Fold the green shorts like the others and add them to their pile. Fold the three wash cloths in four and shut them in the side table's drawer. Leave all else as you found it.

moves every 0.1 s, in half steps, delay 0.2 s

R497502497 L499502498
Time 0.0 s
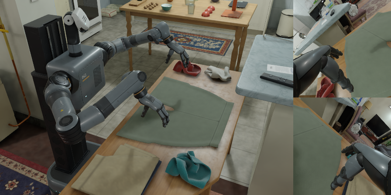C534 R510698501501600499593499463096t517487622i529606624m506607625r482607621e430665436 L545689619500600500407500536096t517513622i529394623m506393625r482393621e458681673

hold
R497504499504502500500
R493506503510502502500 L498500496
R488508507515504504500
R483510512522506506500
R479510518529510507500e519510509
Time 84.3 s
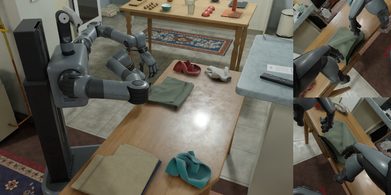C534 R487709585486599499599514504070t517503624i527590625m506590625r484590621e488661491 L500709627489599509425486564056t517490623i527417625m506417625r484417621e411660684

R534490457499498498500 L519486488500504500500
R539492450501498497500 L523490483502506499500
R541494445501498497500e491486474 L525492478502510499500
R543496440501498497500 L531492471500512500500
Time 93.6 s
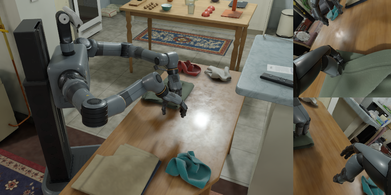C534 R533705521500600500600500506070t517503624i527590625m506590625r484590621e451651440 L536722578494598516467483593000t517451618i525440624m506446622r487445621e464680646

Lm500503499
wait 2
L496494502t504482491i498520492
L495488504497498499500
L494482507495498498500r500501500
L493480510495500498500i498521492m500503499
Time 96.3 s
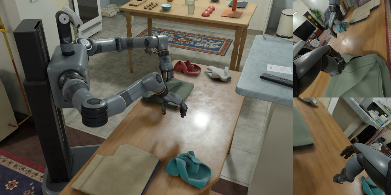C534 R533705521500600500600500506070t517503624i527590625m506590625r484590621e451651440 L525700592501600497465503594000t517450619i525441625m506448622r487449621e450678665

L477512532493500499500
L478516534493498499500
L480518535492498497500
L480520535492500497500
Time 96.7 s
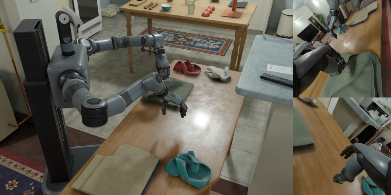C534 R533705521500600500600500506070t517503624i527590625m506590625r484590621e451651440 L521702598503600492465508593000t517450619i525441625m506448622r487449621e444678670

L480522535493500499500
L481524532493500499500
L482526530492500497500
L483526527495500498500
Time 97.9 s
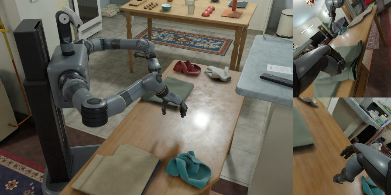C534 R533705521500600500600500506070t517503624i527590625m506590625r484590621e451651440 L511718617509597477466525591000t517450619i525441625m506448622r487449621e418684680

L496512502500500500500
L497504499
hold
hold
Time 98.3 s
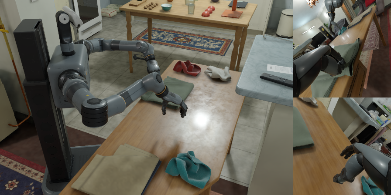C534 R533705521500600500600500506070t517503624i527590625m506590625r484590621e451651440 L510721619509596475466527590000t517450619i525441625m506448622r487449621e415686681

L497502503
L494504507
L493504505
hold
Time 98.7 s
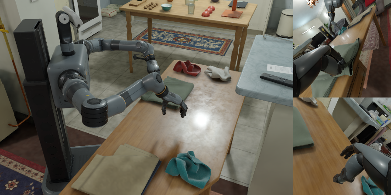C534 R533705521500600500600500506070t517503624i527590625m506590625r484590621e451651440 L509722620509596475466527590000t517450619i525441625m506448622r487449621e414685681

hold
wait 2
L496502506t504484492i498520492m500503499r500498500e502502499
L494504511t502499499i499509496m500496501r499492500
Lt500517504i500497499m500488502r499490500
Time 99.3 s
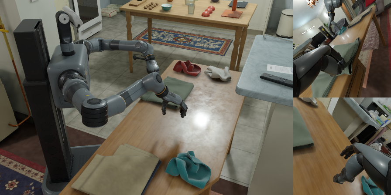C534 R533705521500600500600500506070t517503624i527590625m506590625r484590621e451651440 L509722620509596475466527590000t517450619i525441625m506448622r487449621e414685681

L496502502500500500500t500523504i501493499m500488502r499486500
Lt500526504i501492499m500487502r499491500
Lt500514502r499493500
Lt500504500i500498500m500497500
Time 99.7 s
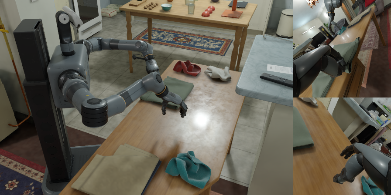C534 R533705521500600500600500506070t517503624i527590625m506590625r484590621e451651440 L508722622509596475466527590006t517462622i525439624m506439624r486439621e413684681

Lt500501500i500498500m500498500r500497500
L495498504504500500500t500506500i501493500m500493500r499492500
L492494512510500502500
L492488517515498504500
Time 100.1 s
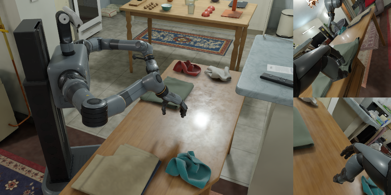C534 R533705521500600500600500506070t517503624i527590625m506590625r484590621e451651440 L508722622509597475467526591028t517476623i526431624m506431625r485431621e413684682

L494484516518496505500
L495476509518492507500m500499500r500499500
L495468504518488507500
L498462501517486508500
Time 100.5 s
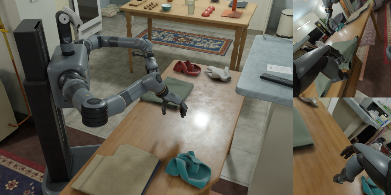C534 R533705521500600500600500506070t517503624i527590625m506590625r484590621e451651440 L507719626505599487463514592039t517481624i526425624m506425625r485425621e413678683

L497460499514488507500
L499464498513490505500
L498472496511492504500
L498484496
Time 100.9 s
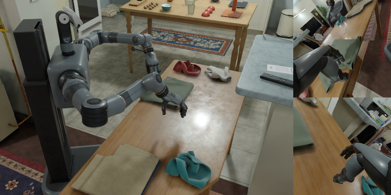C534 R533705521500600500600500506070t517503624i527590625m506590625r484590621e451651440 L506712627501600497455503589039t517481624i526425624m506425625r485425621e414673683

hold
L499500498
hold
hold
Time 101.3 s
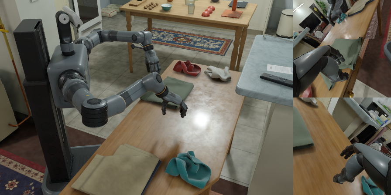C534 R533705521500600500600500506070t517503624i527590625m506590625r484590621e451651440 L506709627500600500453500588039t517481624i526425624m506425625r485425621e416671683

hold
hold
L500500496
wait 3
B505500500
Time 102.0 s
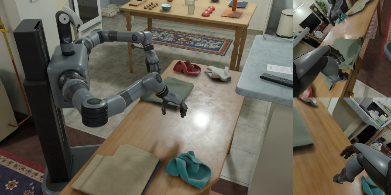C534 R533705521500600500600500506070t517503624i527590625m506590625r484590621e451651440 L507709627500600500453500588039t517481624i526425624m506425625r485425621e416671683

B517500500
B532500498
L505506498 B541500495
B541499494
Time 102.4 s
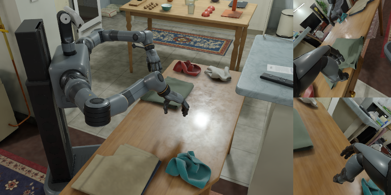C534 R540704523501600500600499507070t517503624i527590625m506590625r484590621e459651442 L512708629501600500452500588039t517481624i526425624m506425625r485425621e422671684

B531499495
B514499497
hold
hold
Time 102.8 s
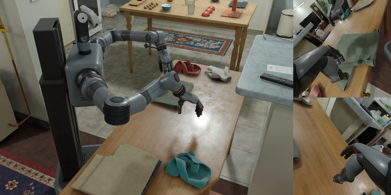C534 R554706523499600500600501506070t517503624i527590625m506590625r484590621e470651443 L527709629500600500453500588039t517481624i526425624m506425625r485425621e435671686

hold
hold
hold
hold
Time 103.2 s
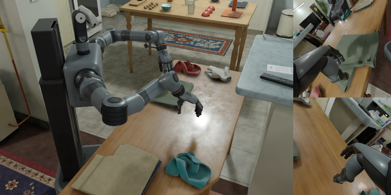C534 R553705522500600500600500505070t517503624i527590625m506590625r484590621e470651443 L527709629500600500453500588039t517481624i526425624m506425625r485425621e437672686

hold
hold
hold
R494500507501502502500t500505500i500496500m500495500r500496500 L502498495500496500500t500506500i501494501m500494500r500495500 B500500500
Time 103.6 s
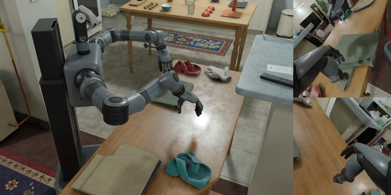C534 R553705523500600500600500506070t517503624i527590625m506590625r484590621e471651443 L526709629500600500453500588039t517481624i526425624m506425625r485425621e436672686

R493500514501504502500 L509494490503494501500t500507500i501493501m500493500r499493500
R496502521500508504500i500496500m500495500r500496500 L518492486503490503500
R497504528501510506500t500504500i500495500m500495500r500495500 L523492483503486503500
R495502533501512506500t500504500 L526492480505484502500
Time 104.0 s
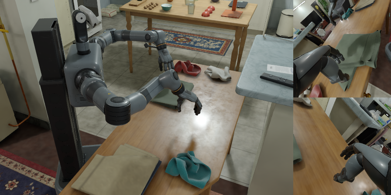C534 R552705526499600500600501504063t517507624i527586625m506586625r484586621e472652444 L528708629499600501450499587050t517486624i527420625m506419625r484420621e437672685

R492502536501512506500t500507500i500496500m500498500 L530492478506484504500
R492504536501512506500t500501500i500499500m500499500 L532494477506484504500
R494504536501514508500t500505500i500496500m500498500 L534496478506484504500
R494504536501514508500t500499500i500501500m500499500 L534498478505484502500
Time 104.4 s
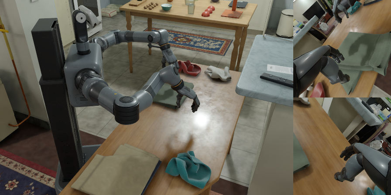C534 R551705534494600501600506495054t517512624i527582625m506582625r484582621e480655449 L534706625496600504440494580053t517488624i527418625m506418625r484418621e445673683

R492504536501512506500i500501500 L534498478505482502500
R492506536501512506500i500502500m500501500 L533498477506482504500
R491506534501512508500 L535500476506484504500
R491504534501514508500 L536502478503484503500
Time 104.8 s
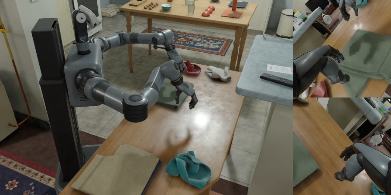C534 R549706542488599502598512485053t517512624i527582625m506581625r484582621e488657455 L542705622492599507431490571053t517488624i527418625m506418625r484418621e454674679

R489506535501514506500e553506571 L539502479503484503500
R489508540502512505500e550506574 L544504476506486504500
R490508542503512507500e548508575 L550508474507488506500
R487512541503514507500e545510574 L553512470506488508500
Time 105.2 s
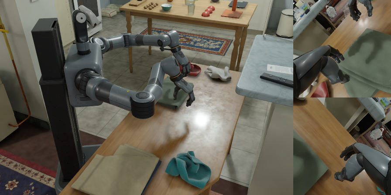C534 R547707551483598504595518475054t517512624i527582625m506582625r484582621e495659463 L550705618488599509423485562053t517488624i527418625m506418625r484418621e463675674

R487514541503514507500 L553516472505490507500
R487518534503512507500 L548522475507490506500
R489520529503512507500 L541524478507488506500
R493524514502510505500 L528526484504490505500
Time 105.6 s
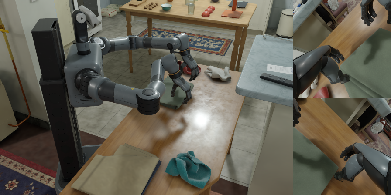C534 R545709561478597508591524466054t517512624i527582625m506582625r484582621e500660472 L562708612481598512419478555053t517488624i527418625m506418625r484418621e475675664

R497526503502506504500 L516528491503492503500
R497532499 L505534496
R497536499 L498538496
R498532496 L497536497
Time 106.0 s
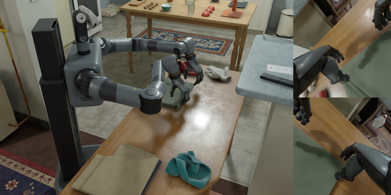C534 R544714564475596511588528461054t517512624i527582625m506582625r484582621e502663476 L567714610476596513417473548053t517488624i527418625m506418625r484418621e481675656

R498524496 L497528497
R498514496 L498516496
hold
hold
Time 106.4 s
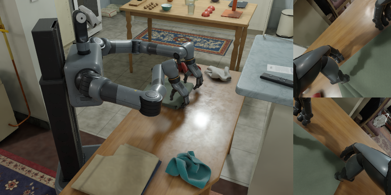C534 R544720564475596511588528461054t517512624i527582625m506582625r484582621e502666476 L567721610477596513417473548053t517488624i527418625m506418625r484418621e480678656

L497502499501500502500
hold
L497500497
R498502496
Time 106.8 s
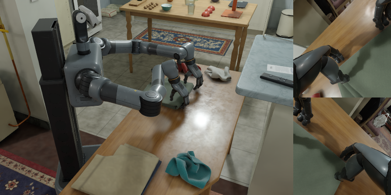C534 R544720564475596511588528461054t517512624i527582625m506582625r484582621e502666476 L567721610476596513417472548053t517488624i527418625m506418625r484418621e480679656

R500508496 L497506497
R502514495 L498512496
R502516495 L498516496
R502514495 L499514498
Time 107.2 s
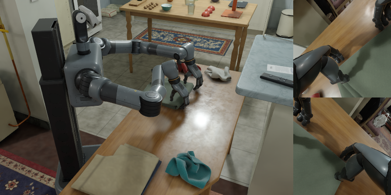C534 R544721564475596511588528461054t517512624i527582625m506582625r484582621e502667476 L567722610476596513417472548053t517488624i527418625m506418625r484418621e480679656

L497508499
hold
Li500499499
hold
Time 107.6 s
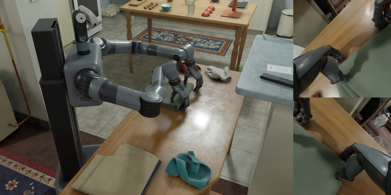C534 R545722564475596511588527461053t517512624i527581625m506582625r484582621e502668476 L567723610476596513417473548053t517488624i527418625m506418625r484418621e480680655

Ri500502500
R497506497 L497504497
hold
Ri500502500
R498508496i500502500 L499506498i500500501
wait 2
Ri500503500
hold
